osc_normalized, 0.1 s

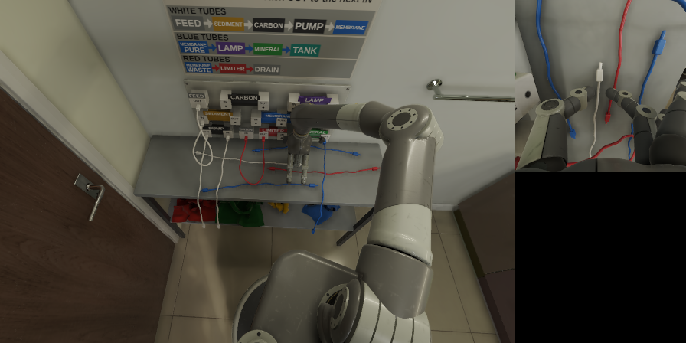R 636 253 837, 0 -1 -100, -94 -33 1, 19, tips 0 -22 176, 30 125 157, 0 20 178, -30 122 160. Base. Head 22 60. Camera 2 182 1779, 47 19 -86, 37 -93 0

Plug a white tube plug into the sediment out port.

[0.008, -0.012, -0.032, 0.000, 0.001, -0.015, 0.75, 0.000, 0.000, 0.000, 0.000, 0.000, 0.000, 0.000, 0.000, 0.000, 0.000, 0.000, 0.000, 0.000, 0.000, 0.000, 0.000, 0.000]
